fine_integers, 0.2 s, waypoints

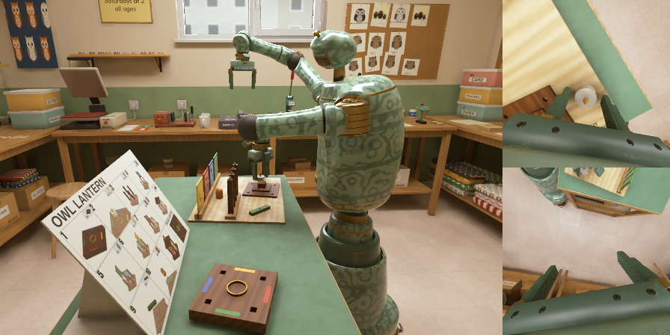R 504 -341 396, 1 2 -100, 82 57 2, 110. L 391 -71 29, 1 0 -100, -66 -75 -1, 56. Base. Camera 289 1186 481, 11 -94 -31, -99 -11 0
50414,-34116,39582,14497,27862,296,11000,39102,-7131,2899,-29333,11163,-115,5632,0,0,0

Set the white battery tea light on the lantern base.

50413,-34102,39579,14498,27863,293,11000,39104,-7056,2950,-29336,11169,-126,3333,6,2,0
